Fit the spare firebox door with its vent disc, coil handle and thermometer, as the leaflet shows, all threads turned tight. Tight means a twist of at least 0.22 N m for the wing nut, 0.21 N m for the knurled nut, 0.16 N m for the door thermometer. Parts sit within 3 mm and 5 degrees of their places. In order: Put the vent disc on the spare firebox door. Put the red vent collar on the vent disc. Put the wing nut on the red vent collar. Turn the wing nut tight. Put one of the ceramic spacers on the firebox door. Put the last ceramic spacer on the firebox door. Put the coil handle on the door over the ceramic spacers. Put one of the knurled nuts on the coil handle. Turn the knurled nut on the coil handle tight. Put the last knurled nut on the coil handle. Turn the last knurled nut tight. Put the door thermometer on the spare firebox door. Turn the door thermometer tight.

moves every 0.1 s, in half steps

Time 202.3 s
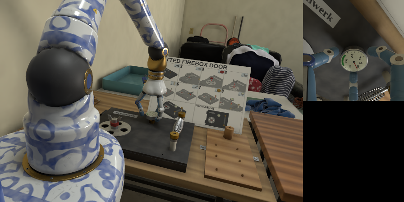C520 R505588450500600500600500507064t500460646i534519646m465520646e466467407

R500500500500384500500
R502500501500384500500
R500500500498384499500
R500500500498384499500
R500500500499384502500
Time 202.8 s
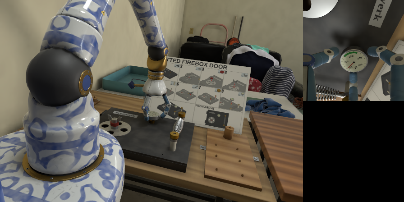C520 R505588450501600500542500591064t500460646i534519646m465520646e475465403

R500498500499384502500
R501498498500384500500
R500500500500384500500
R500502500500384500500
R500500500498384499500
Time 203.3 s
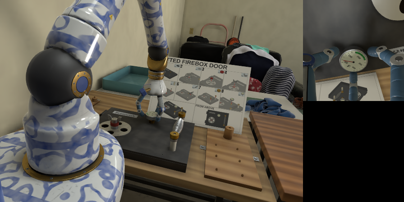C520 R505588450500600500440500580064t500460646i534519646m465520646e484465399

R498500499498384499500e526502487
R500500500500382500500
R500500500499384502500
R500500500500384500500
R500500500500384500500
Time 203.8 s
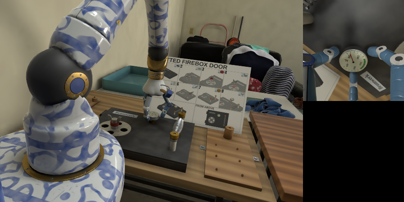C520 R505588450500600500401500486064t500460646i534519646m465520646e492466395

R498500499500384500500
R500500500500388500500
R500500500500408500500
R500500500500434500500
R500500500500464500500
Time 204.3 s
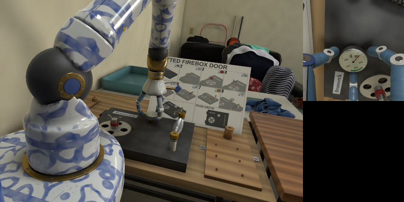C520 R505588450500600500449500414064t500460646i534519646m465520646e500469391

hold
hold
hold
R501498498t500505500i496498500m504498500
R501496498500502500500
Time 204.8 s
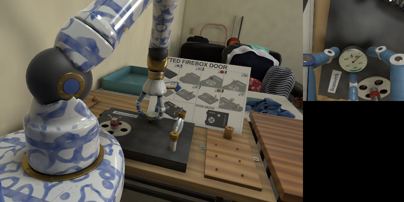C520 R505588450500600500454500411060t500463646i533519646m467519646e501469391

R501498498t500505500i496498500m504498500
Rt500505500i496498500m504498500
Rt500502500i496498500m504498500
R500500500500504500500t500499500i496498500m504498500
R500500500500524500500t500501500i499500500m501499500
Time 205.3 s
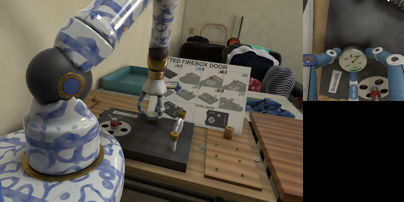C520 R505588450500600500451500413052t500465647i529516647m471517647e501469391

R500500500500550500500t500508498i493496498m508495498
R500500500500580500500t500515496i486492495m515490495
R500500500500604500500t500517494i481489492m519487492
R500500500500614500500e459488519
R500500500500616500500
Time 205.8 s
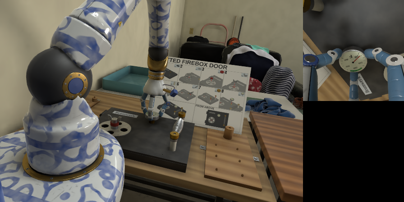C520 R505588450500600500402500479049t500467646i527516646m472518646e494466394

R500500500500616500500i483489493m518486492
R501500498500616500500
R501500498500618500500
R503500500500618500500
R503498500500616500500
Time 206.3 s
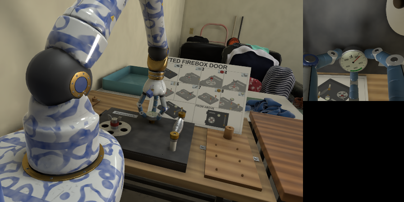C520 R505588450499600500435500576049t500468646i527516646m472518646e485465398

R501498498500616500500
R501500498500616500500
R502500497500616500500
R502500497500616500500
R502500497500618500500t500515495m517485491
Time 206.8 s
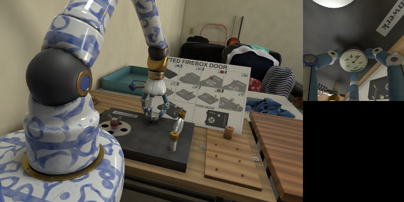C520 R505588450500600500534500594049t500468646i528516646m472518646e477465402

R502500497500616500500
R502500497500616500500
R501498496500616500500i481490492m516484492
R501500496499618502500
R501500496499616502500e461512520
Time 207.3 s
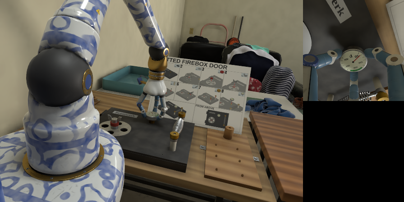C520 R505588450499600500599501514049t500467646i528515646m473517646e469467406

R501498496500614500500
R498500496498616499500
R500500497498616499500
R500500497500618500500
R498500496500616500500
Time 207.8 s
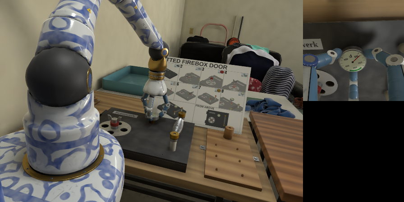C520 R506589450500600501560500420049t500467646i527515646m472516646e459471411

R500500497499616502500
R498500499499616502500
R498500499500616500500i483490493m516486492
R498500499500612500500
R500498500500592500500
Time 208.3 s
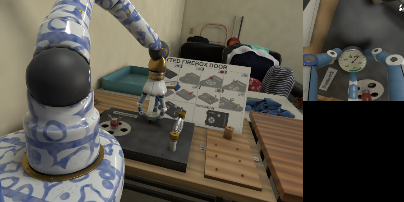C520 R505589449500600501462500408049t500466646i526515646m471516646e450476415

R500498500500566500500
R500500500500536500500
hold
hold
R500498500t500512496i488492495m513489494
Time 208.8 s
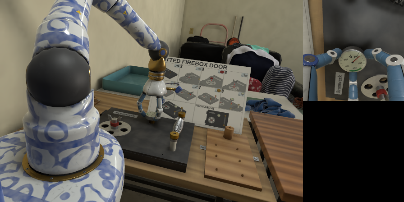C520 R505589449500600501442500418049t500467646i526516646m471516646e448478417

R500496500500496500500t500504499i496497499m505496499
Rt500499500i501500500m499500500
R500498500500494500500t500499500i501500500m499501500
R500500500498478499500t500498500i501501500m499501500
R500500500498454499500t500498500i502501500m499501500e507496498
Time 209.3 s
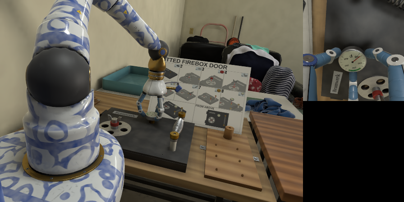C520 R505588449500600500453500412054t500464647i528517646m469517647e448478416

R500500500500424500500t500495500i506503500m497502500
R500500500500398500500t500496500i506503500m497502500
R500500500500386500500t500498500m497502500
R500500500500384500500i502501500
R500500500500384500500
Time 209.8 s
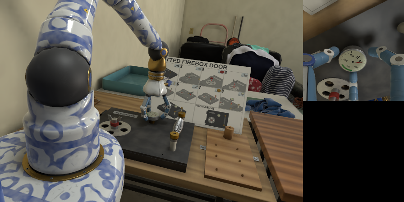C520 R505589449500600500545500411064t500460647i534520646m466519647e455473413

R500498500500384500500
R502498501500384500500
R500500500500384500500
R500500500500384500500
R500498500500386500500
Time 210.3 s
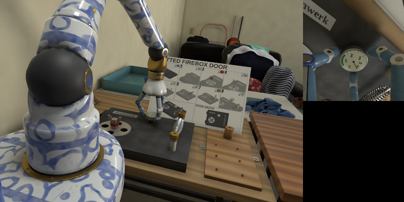C520 R505589450500600500600500496064t500460647i534520646m465520647e465468408

R500498500500384500500
R501500498500382500500
R500500500498382499500
R500500500498384499500e526496487
R500498500500386500500
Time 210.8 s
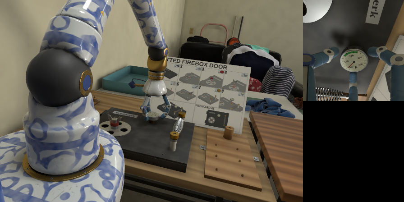C520 R505589450500600500551500586064t500460647i534520646m465520647e473466404

R500498500499384502500
R500500500499384502500
R500500500500384500500
R500500500500382500500
R500500500498384499500
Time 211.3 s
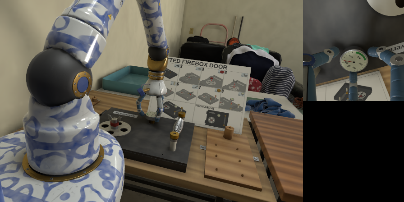C520 R505588450500600500449500586064t500460647i534520646m465520647e482465399

R500500500498384499500
R500500500500384500500
R500500497500384500500
R501500498500384500500
R500500500500384500500
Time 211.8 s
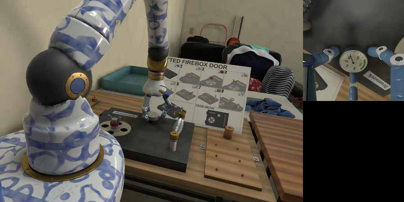C520 R505588450500600500400500496064t500460647i534520646m465520647e491466395

R500500500500384500500
R500500500498384499500
R500500500498388499500e527508488
R500500500500408500500
R498500499500432500500
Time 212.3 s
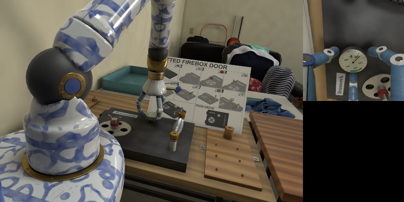C520 R505589450500600500445500417064t500460647i534520646m465520647e499468392

R500500500500464500500
R500500500500488500500
hold
hold
R500498500t500503500i498498500m503499500
R500496500500502500500t500505500i496497500m505498500
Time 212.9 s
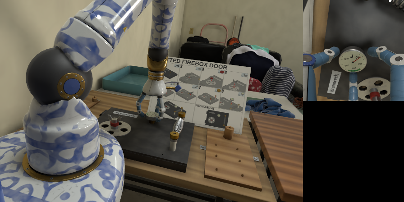C520 R505588450500600500454500411061t500462647i533519646m467519647e500469391

Rt500505500
R500500500t500505500i496498500m504497500
Rt500505500i496498500m504497500
R500500500500504500500t500499500i496498500m500499500
R500500500500524500500t500499500i496498500
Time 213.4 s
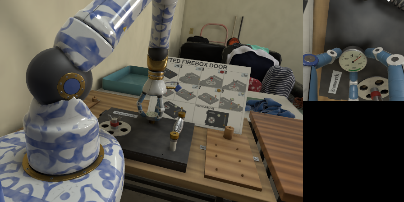C520 R505588450500600500451500413053t500465647i529516647m470517647e500468391

R500500500500548500500t500505499i496498499m506497499
R500500500502578501500t500512497i489494496m514492496
R500500500502602501500t500517495i482490493m520488492
R500500500500612500500t500517494i480489491m520487491
R500500500500612500500i481490492
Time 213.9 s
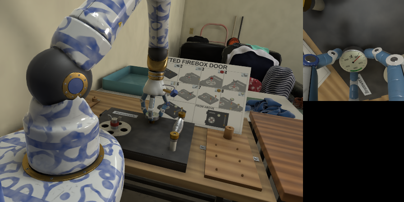C520 R505589450500600500403500477049t500468646i527516646m472518647e494467394

R500498500500614500500
R500498500500614500500t500515495
R500498500500614500500m519486491
R500498500502612501500
R501498498502612501500
